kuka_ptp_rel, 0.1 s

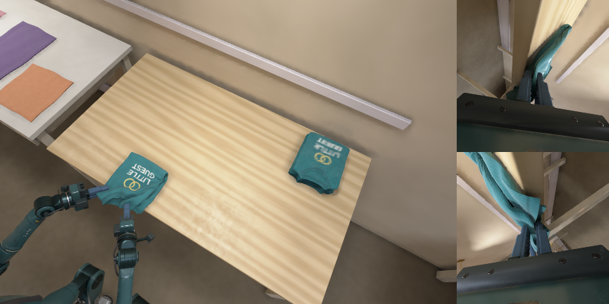R joints 6 2 -23 111 -150 49 82, 494 24 816, 67 67 -32, -42 -1 -91, 12. L joints 3 21 -9 118 -140 49 88, 515 146 823, 78 -50 -36, 42 1 91, 8. Torso joints 298. Base. Camera 428 -434 1844, 42 19 -89, 47 -88 3

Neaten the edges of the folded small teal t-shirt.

R: GRIP(13.6)
